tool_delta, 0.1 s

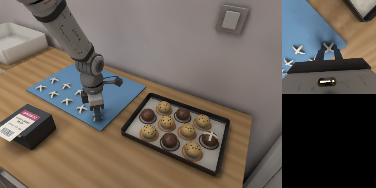R -147 532 526, 0 100 -1, 30 -1 -95, 29. Base. Camera 558, 2 63 78, 100 -4 0

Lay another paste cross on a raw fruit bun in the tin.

R506507470500500500497 B500500500
